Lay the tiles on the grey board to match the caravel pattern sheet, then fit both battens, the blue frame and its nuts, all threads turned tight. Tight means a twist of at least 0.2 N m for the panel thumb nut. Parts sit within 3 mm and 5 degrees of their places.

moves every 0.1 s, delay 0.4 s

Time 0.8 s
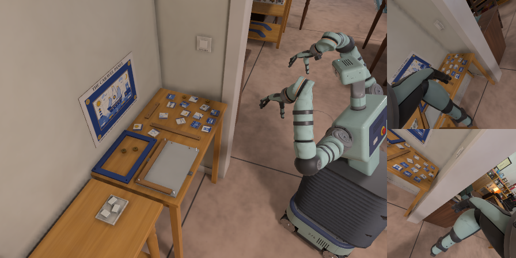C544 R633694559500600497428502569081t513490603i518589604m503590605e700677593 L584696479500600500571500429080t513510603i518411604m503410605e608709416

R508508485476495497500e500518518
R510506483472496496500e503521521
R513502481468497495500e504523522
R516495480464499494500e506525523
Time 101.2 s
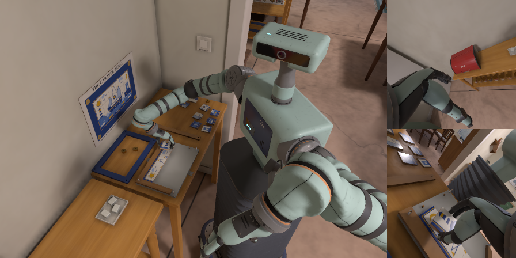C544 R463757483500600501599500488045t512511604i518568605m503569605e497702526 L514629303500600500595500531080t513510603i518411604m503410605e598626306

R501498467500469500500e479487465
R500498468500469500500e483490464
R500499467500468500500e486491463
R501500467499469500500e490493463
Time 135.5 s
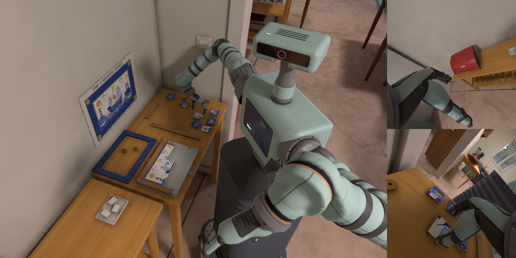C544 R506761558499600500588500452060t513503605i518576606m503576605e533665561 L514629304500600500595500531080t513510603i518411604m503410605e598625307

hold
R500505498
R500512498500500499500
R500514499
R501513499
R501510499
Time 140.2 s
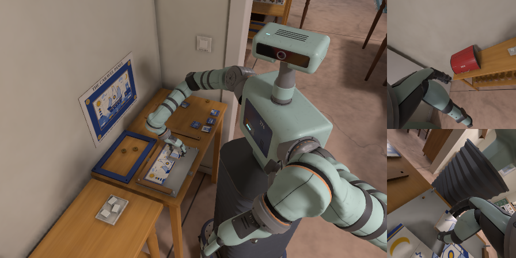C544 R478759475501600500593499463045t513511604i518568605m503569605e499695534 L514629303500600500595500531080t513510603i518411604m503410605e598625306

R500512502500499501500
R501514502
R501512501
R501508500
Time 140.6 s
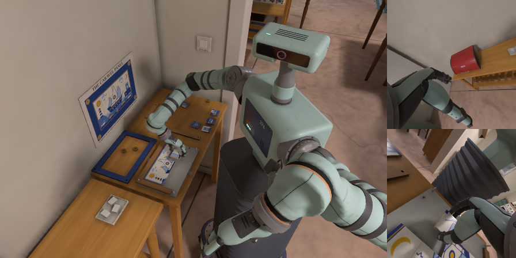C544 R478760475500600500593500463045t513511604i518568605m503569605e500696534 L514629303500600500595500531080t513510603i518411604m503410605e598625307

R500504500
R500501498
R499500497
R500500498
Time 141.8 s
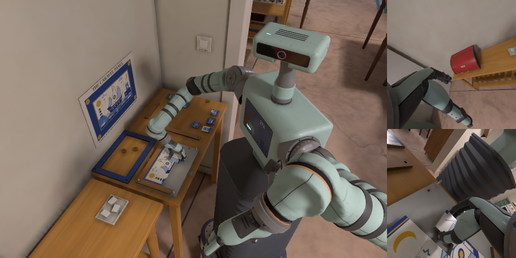C544 R477767474500600500593500464045t513511604i517568605m503568605e500700531 L514629303500600500595500531080t513510603i518411604m503410605e598625307

Rt500498500i500503500m500503500
Rt500496500i500505500m500505500
Rm500505500
Rt499496499i500504500m500505500
hold
R501499501501500501500
R502497500502500505500t500501500
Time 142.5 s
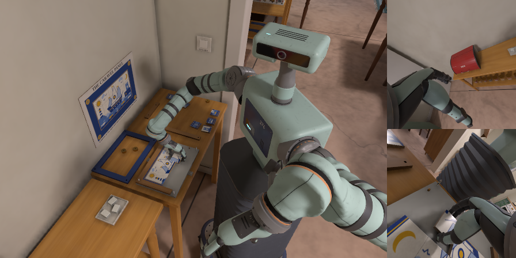C544 R477767474500600500593500464050t514508605i518571605m503571605e500700531 L514629303500600500595500531080t513510603i518411604m503410605e598625307

R503495500504500510500
R502494501505500513500i500499500m500500501
R499495501504500512500t500499500i500498500m500499500
R494497503503500507500t500500501m500497500
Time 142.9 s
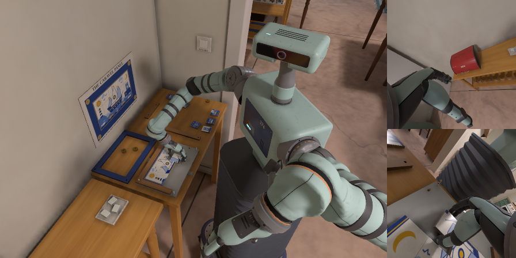C544 R477767474499600500593501464059t513504604i518575605m503576605e500700531 L514629303500600500595500531080t513510603i518411604m503410605e598625306

R489498505m500497500
R488499505i500499500
R490499504
R495498502
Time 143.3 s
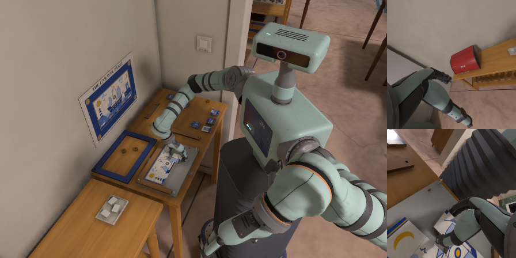C544 R477765475483598507592518464058t513505604i518575605m503576605e502699534 L514629303500600500595500531080t513510603i518411604m503410605e598625306

Ri500499500m500499500
Ri500498500
Ri500497500m500497500
Rt500497499i499500500m500499500
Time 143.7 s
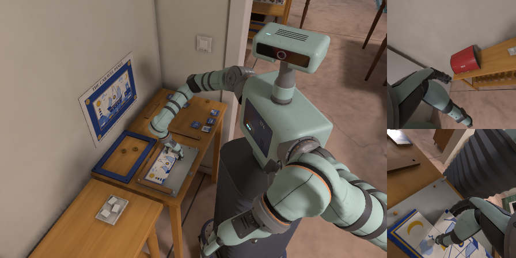C544 R472765476481598508591520465056t513505605i518574605m503574605e500698533 L514629303500600500595500531080t513510603i518411604m503410605e598625307

R502499500m501500500
R504497499499500500500t500498500
R503489500497500495500
R502482502496500489500m499501500
R502482505496500488500i500501500m499501500
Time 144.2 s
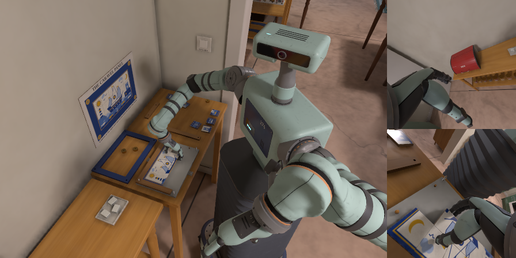C544 R472765476481598508591521465058t513505605i518575605m503575605e500698533 L514629303500600500595500531080t513510603i518411604m503410605e598625307

R506485509496500491500
R517489522497500494500
R528493536499499496500
R535497544500498498500e531483532
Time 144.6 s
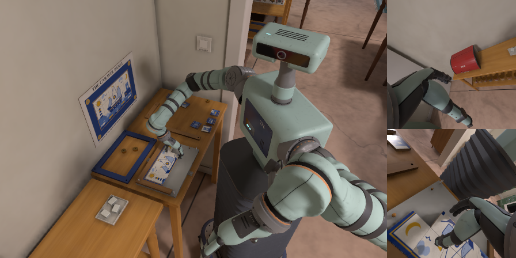C544 R473761476489599505592512464060t513503605i517575605m504575605e499695534 L514629303500600500595500531080t513510603i518411604m503410605e598625307

R538499547
R539499547500498499500
R539499547
R538500547500498499500
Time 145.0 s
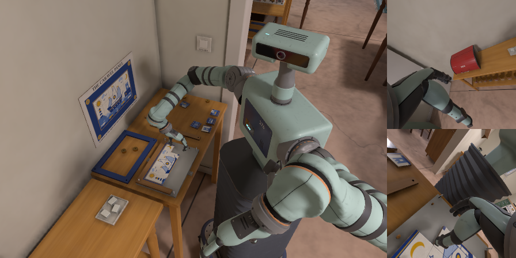C544 R480757485499600501593501464061t513503605i517576605m503576605e504689541 L514629303500600500595500531080t513510603i518411604m503410605e598625306

R537500547
R537500546500499500500
R536501544501498500500
R526503532
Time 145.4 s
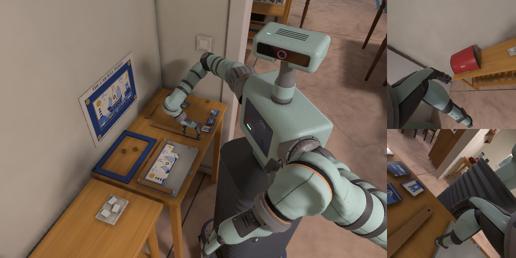C544 R497756506499600500594501466061t513503605i517576605m503576605e519678554 L514629304500600500595500531080t513510603i518411604m503410605e598625307

R515504518
R507507509
R502510503
hold
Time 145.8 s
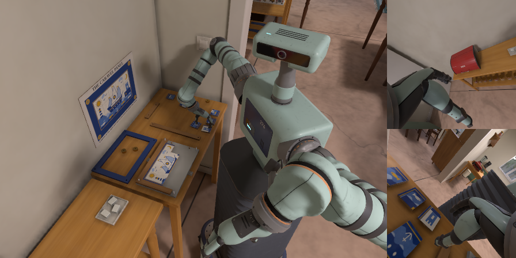C544 R513757526499600500595501469061t513503605i517576605m503576605e530661560 L514629304500600500595500531080t513510603i518411604m503410605e598625306

R500501500
hold
hold
R500505498499500500500
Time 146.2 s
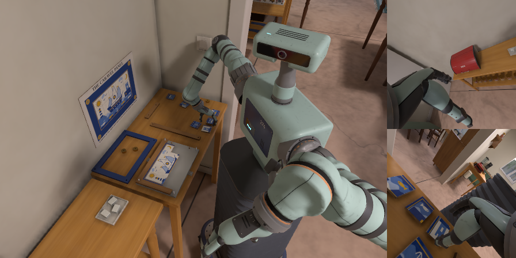C544 R517761531499600500595501469061t513503605i517576605m503576605e532662561 L514629304500600500595500531080t513510603i518411604m503410605e598625306

R500512498
R500514499
R501513500
R501511500
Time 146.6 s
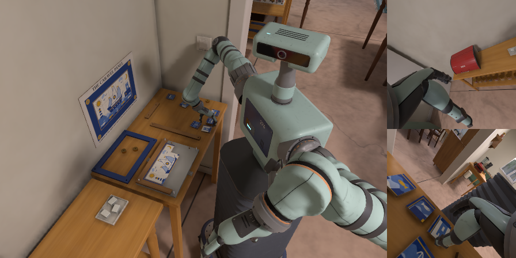C544 R517762531500600501595501469061t513503605i517576605m503576605e532662561 L514629304500600500595500531080t513510603i518411604m503410605e598625307

R501508500
R500503500
hold
hold
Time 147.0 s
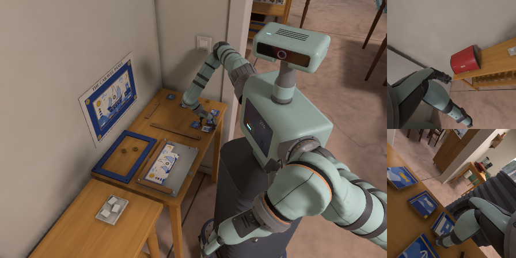C544 R517768530500600500595500469061t513503605i517576605m503576605e534670560 L514629304500600500595500531080t513510603i518411604m503410605e598625306

Rt500502500i500496500m500497500
Rt500504500i500494500m500495500
Rm500495500
Rt500504500i501494500m500495500
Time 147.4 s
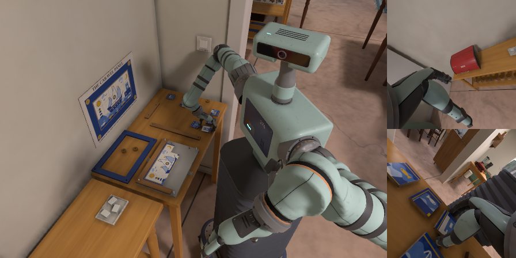C544 R517770530500600500595500469061t513503605i517576605m503576605e534672560 L514629304500600500595500531080t513510603i518411604m503410605e598625307

Rt500504500i501495500m500495500
Rt500504500i500495500m500495500
Rt500499500i499500500m500495500
Rm501500500
Rt500508500i500495500m500499500
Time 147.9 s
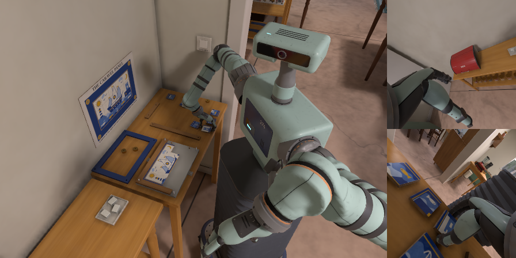C544 R517770530500600500595500469051t513506605i517569605m503571605e534672560 L514629304500600500595500531080t513510603i518411604m503410605e598625307

Rt501518498i500490499m500496499
R501497500t501523497i500487498m500494499
R501486500t501520497i500487498m500493499
R500474499t501521496i500484497m500491498
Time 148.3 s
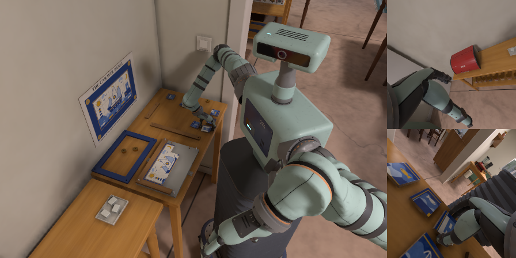C544 R517770530500600500595500469049t513506605i517568605m504567605e534672560 L514629304500600500595500531080t513510603i518411604m503410605e598625306

R497470496
R493473491
R484482479500501499500
R475491468500502499500
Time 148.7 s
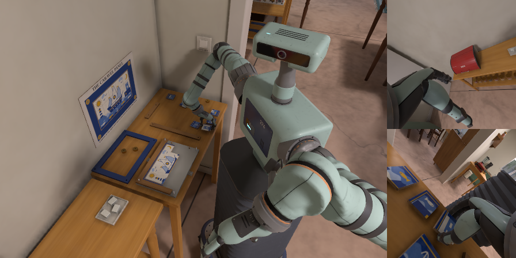C544 R517766530499600500595500469045t513509605i518566605m504567605e534670560 L514629304500600500595500531080t513510603i518411604m503410605e598625307

R469496460499502500500
R465498455499502500500
R464498453500502500500
R464498453500502500500
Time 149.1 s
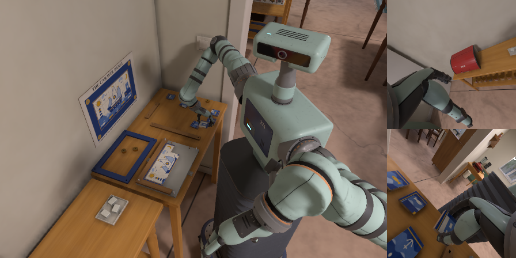C544 R512757523500600500595500468045t513509604i518566605m504567605e529661560 L515629303500600500595500531080t513510603i518411604m503410605e598625307

R464499453500502501500
R467500456500502501500
R477501469t502522497i499486498
R487503483499501501500
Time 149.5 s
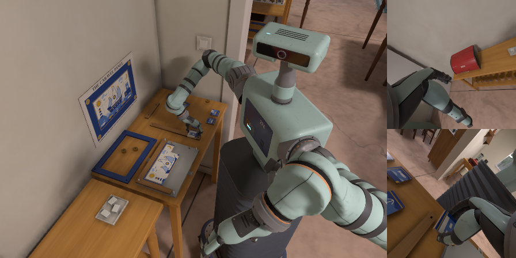C544 R497756504501600500594499465045t513509604i518566605m504567605e520677555 L514629304500600500595500531080t513510603i518411604m503410605e598625307

R495505493
R500506498
R501504501
hold
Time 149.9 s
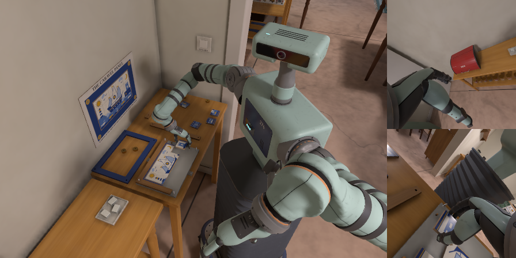C544 R484757488501600501593500463045t513509604i518566605m503566605e507688544 L514629303500600500595500531080t513510603i518411604m503410605e598625307

hold
hold
R501504499
R501510499
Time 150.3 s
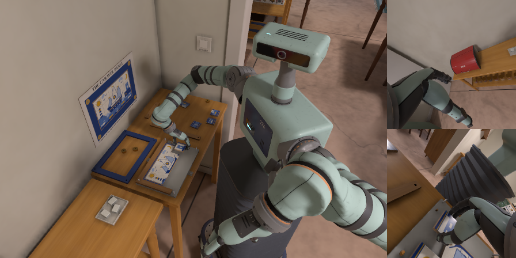C544 R483760487500600500593500463045t513509604i517566605m503566605e506691542 L514629304500600500595500531080t513510603i518411604m503410605e598625306

R501513500
R501512501
R501508500
R500504499
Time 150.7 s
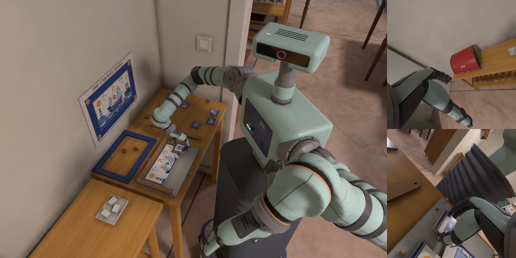C544 R483762486500600500593500463045t513509604i517566605m503566605e506692541 L514629303500600500595500531080t513510603i518411604m503410605e598625307

R500502498
R500500498
R500499498
R500499499
